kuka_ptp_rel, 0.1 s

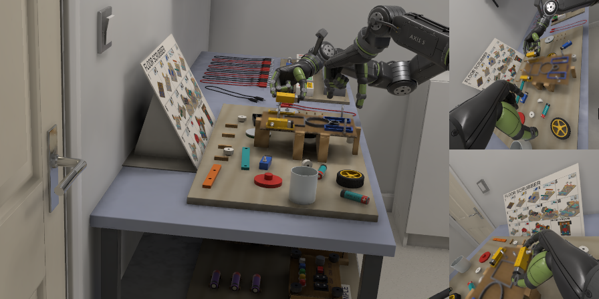R joints 42 32 -33 87 80 -48 35, 586 -77 968, -7 86 -50, 100 9 3, 41, tips 15 8 124, 15 83 125, 6 45 63, -10 43 55, -22 42 51. L joints 98 65 -85 114 95 -63 5, 456 205 1045, 0 0 -100, -70 71 0, 50, tips 15 -3 124, 15 -91 125, 6 -44 74, -10 -41 66, -22 -39 60. Torso joints 408. Base. Camera 598 1779 1453, 8 -94 -34, -99 -10 6

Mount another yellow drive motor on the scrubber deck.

R: PTP_REL {A1 -0.92, A2 -0.70, A3 0.27, A4 -0.91, A5 -0.16, A6 1.22, A7 1.06}
R: GRIP(26.2)
L: GRIP(50.0)
